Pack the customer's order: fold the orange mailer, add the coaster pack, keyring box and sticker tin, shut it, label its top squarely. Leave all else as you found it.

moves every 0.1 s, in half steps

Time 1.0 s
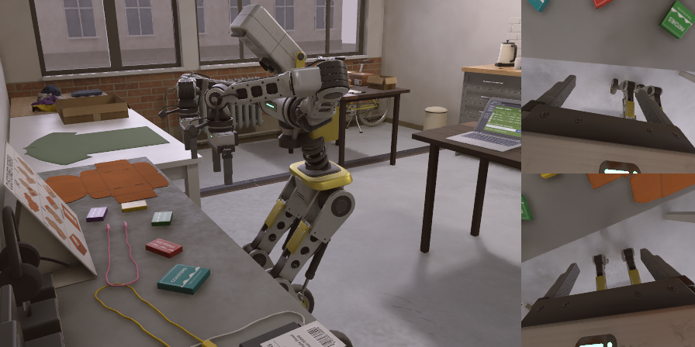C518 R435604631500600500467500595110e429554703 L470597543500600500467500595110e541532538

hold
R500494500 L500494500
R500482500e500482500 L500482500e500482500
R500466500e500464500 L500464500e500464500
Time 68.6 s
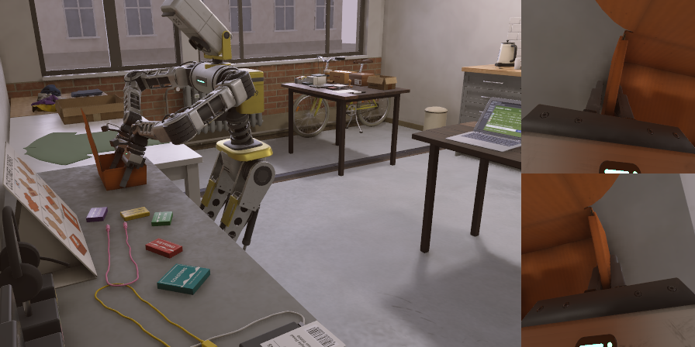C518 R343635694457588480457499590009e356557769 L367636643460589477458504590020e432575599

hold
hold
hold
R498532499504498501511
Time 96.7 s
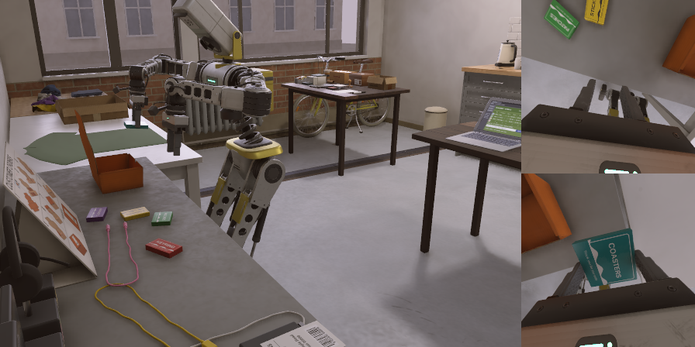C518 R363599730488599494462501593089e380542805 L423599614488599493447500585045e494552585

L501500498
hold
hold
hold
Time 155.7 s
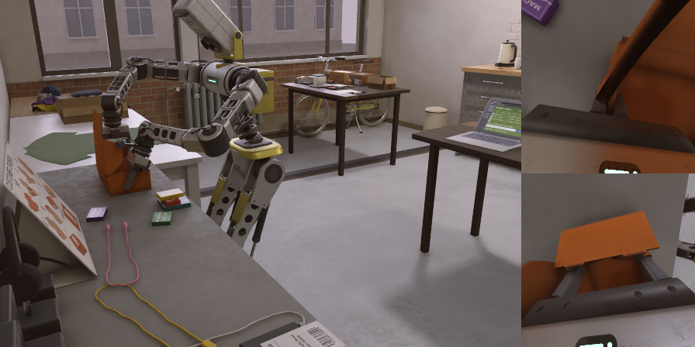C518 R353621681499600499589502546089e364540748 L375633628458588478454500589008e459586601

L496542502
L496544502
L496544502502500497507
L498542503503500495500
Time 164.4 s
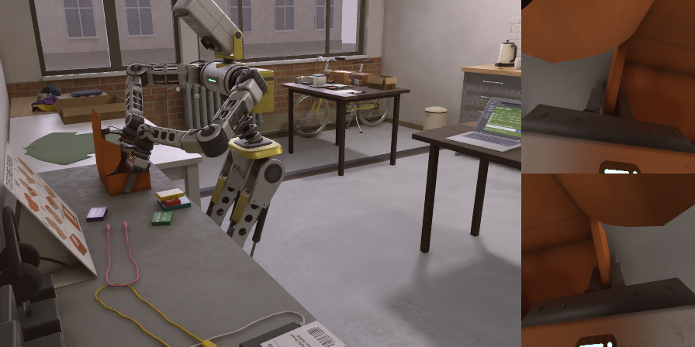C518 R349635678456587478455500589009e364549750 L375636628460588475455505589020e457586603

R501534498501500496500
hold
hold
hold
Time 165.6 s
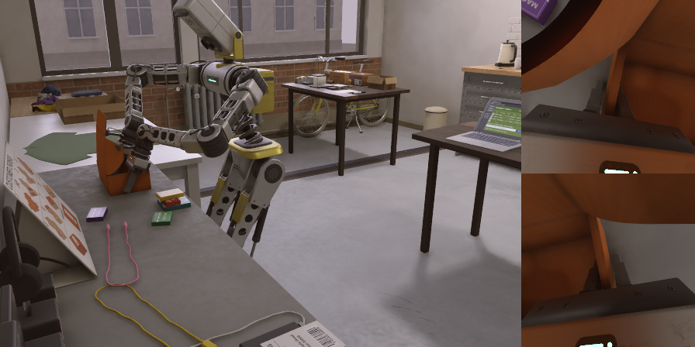C518 R349636679457589482454496589020e364549749 L375636628460588475455505589020e457586603

R497550501
R497552501
R496548502
R494534501
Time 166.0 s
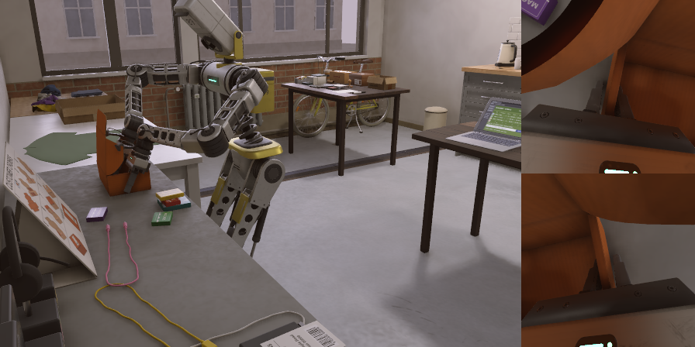C518 R349637679459589482454497589020e364549749 L375636628460588475455505589020e457586603

R494522501
R494518501
hold
hold
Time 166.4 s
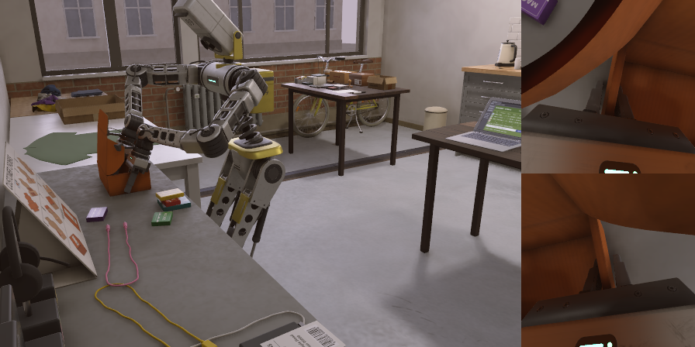C518 R349636679458589482454496589020e364549749 L375636628461589475455505589020e457587602

hold
hold
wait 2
R497522501501502503525 L498522499499500502540
L498522499499500502540
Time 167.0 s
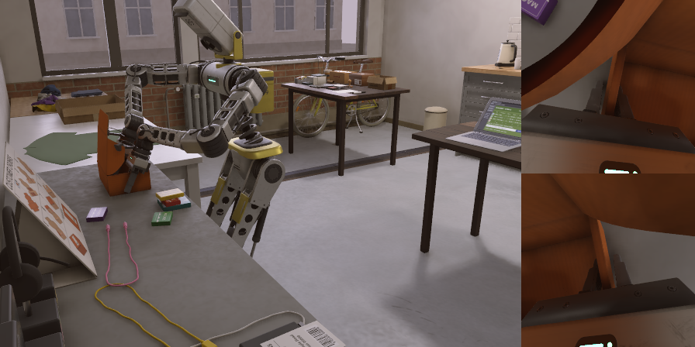C518 R349636679457589483455495589035e364549748 L375636628460588475455505589028e457586602

L498522499499500502540
L499522497497498501540
L499522497497498501539
L497522501499500502500
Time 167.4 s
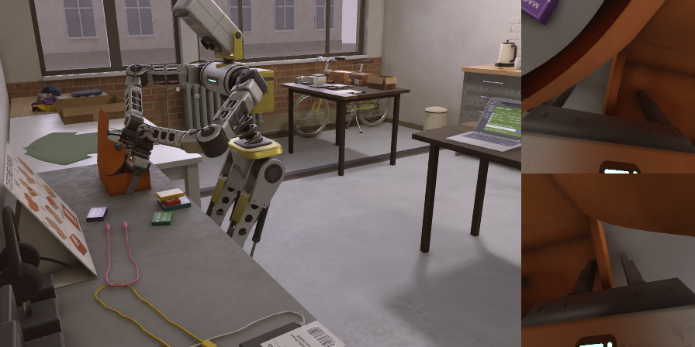C518 R349636679458589483455496589045e364549748 L375636628461588475455505589107e457587603

hold
hold
R497514498498500503500 L498516499501500503500
R499502494493500500500 L494502498507500505500
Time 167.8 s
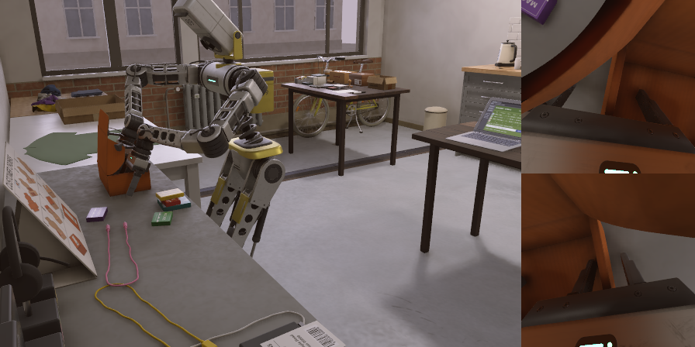C518 R349636679458589482454497589045e364549749 L375636628460589477455503589108e458587602

R499496494491502499500 L494496498507500505500
L494498498
R508480503 L508478506e504486491
R525446513 L527442514
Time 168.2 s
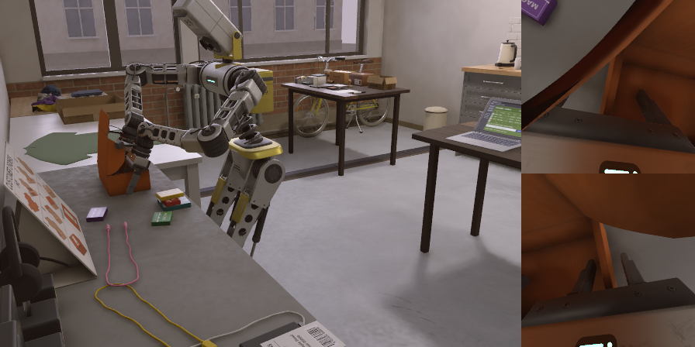C518 R350633679458589479455500589045e363548751 L376632629458588479455500589108e459586601

R538420519 L540416520
R541416521 L544410521
R536420529501504496500e508446534 L551424503503500495500
R530426545502512487500e510448548 L564446474507500486500
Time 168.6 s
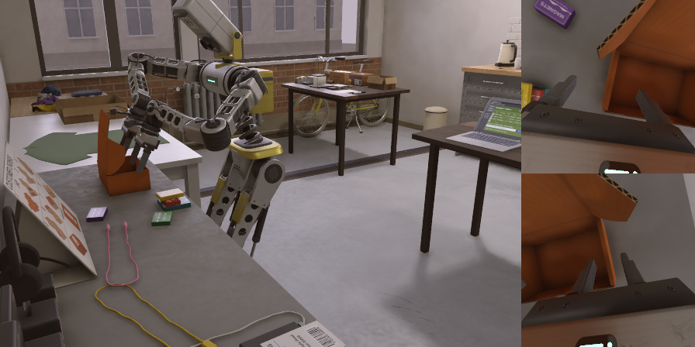C518 R359614685460589480457501590045e364537758 L386615631460589480455500589108e461580597

R523434559503522478500 L572468448510500478500
R514446575503530471500 L575484433513500475500
R508452581504534466500 L574492427514500473500
R508454581505534465500 L574494424514500473500e570462475
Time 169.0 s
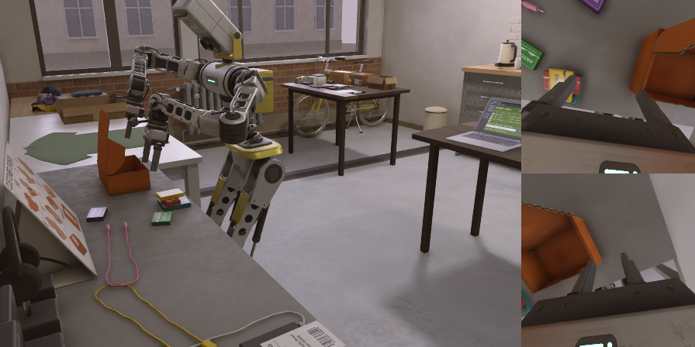C518 R362602701476597489479506598045e368530774 L403611617477597489455500589108e475573590

R507466561504526473500 L574494424514498473500
R502486528502512487500 L575494426513498475500
L568506433511500476500
L556524444509500480500
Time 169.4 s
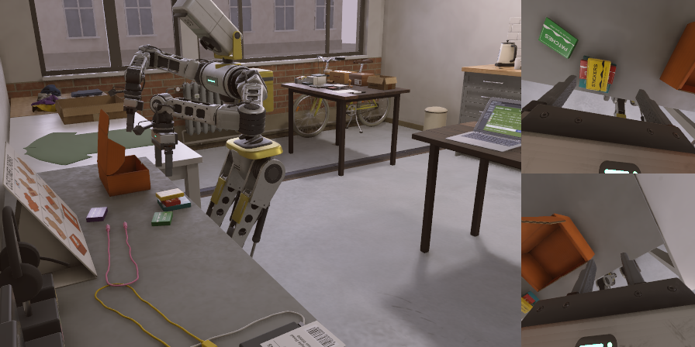C518 R362599706484598492487506599045e370530782 L418611601495600498454499589108e489566587

R500500500 L535528463506500485500
L516516484
hold
hold
hold
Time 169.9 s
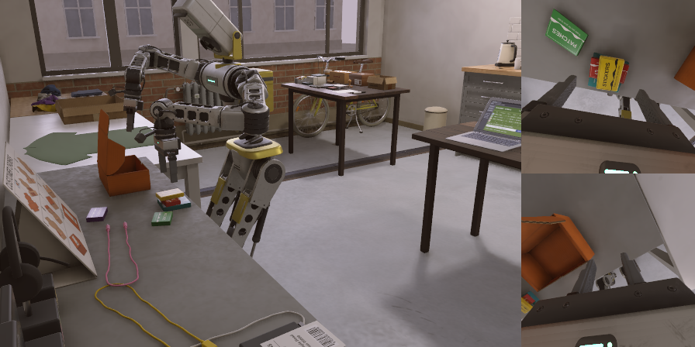C518 R362599707485598492487506599045e370530781 L421614598500600500454500589108e492566587

hold
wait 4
R501500503 L502498501
hold
hold
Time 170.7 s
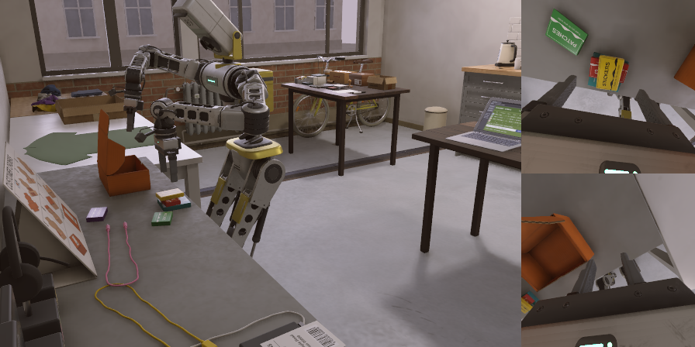C518 R362599707485598492487506599045e370530782 L421613598500600500454500589108e492565587

hold
L500536500
L500570500
L500584500
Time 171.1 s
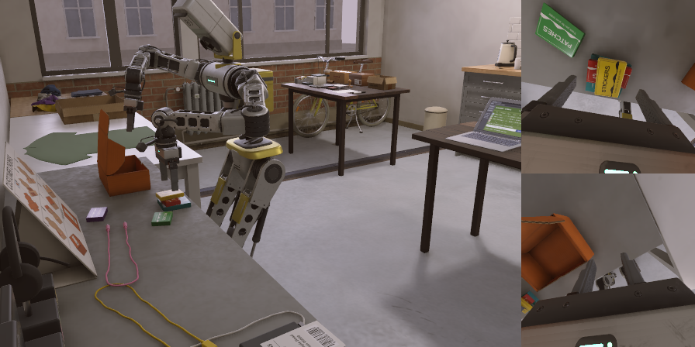C518 R362599707485598492487506599045e370530782 L421623598500600500454500589108e493568587

L500580500
L500572500
L500558500
L500532500
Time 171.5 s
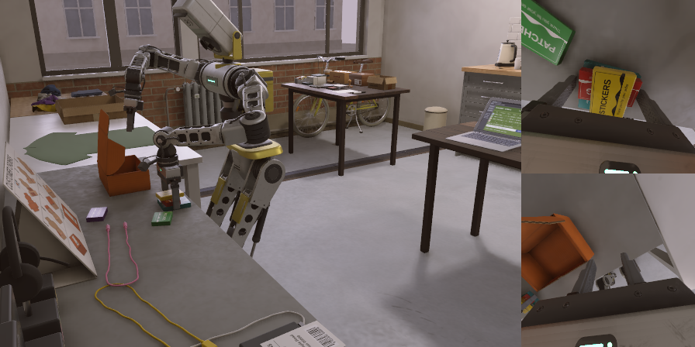C518 R362599707485598492487506599045e370530782 L421637598500600500454500589108e492573588

hold
hold
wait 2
L500500500500500500479
hold
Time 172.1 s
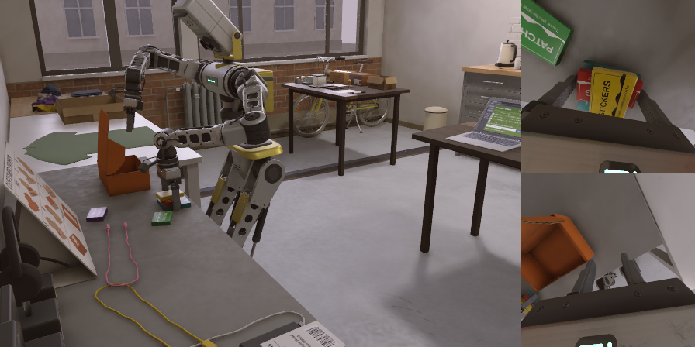C518 R362599707485598492487506599045e370530782 L421638598500600500454500589100e492573589

hold
hold
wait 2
L500494500
L500464500
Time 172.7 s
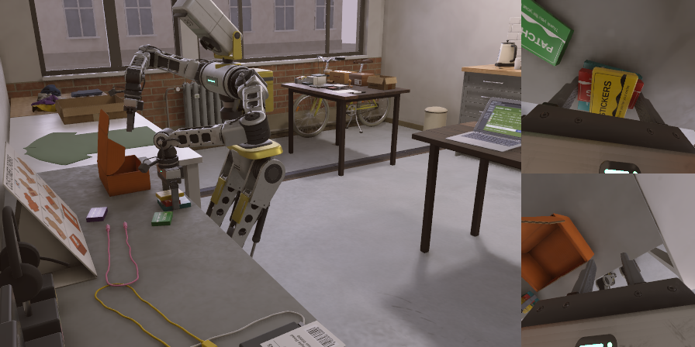C518 R362599707485598492487506599045e370530782 L421637598500600500454500589089e492573589

L498428499
L500412500
L498412503e498470492
L491420516e487478494
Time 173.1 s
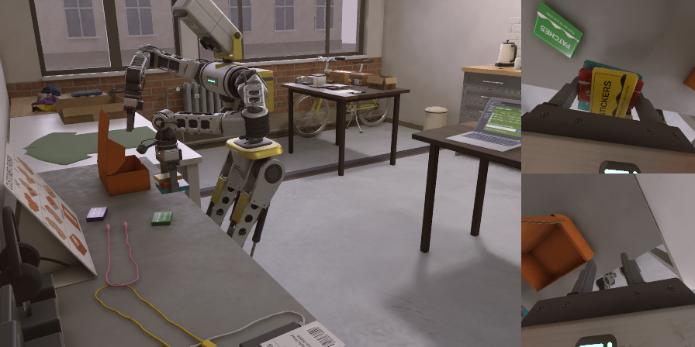C518 R362599707485598492487506599045e370530782 L421620598500600500454500589089e493567587

L483430532e471490497
L469454552e451502500
L459478567
L455494576
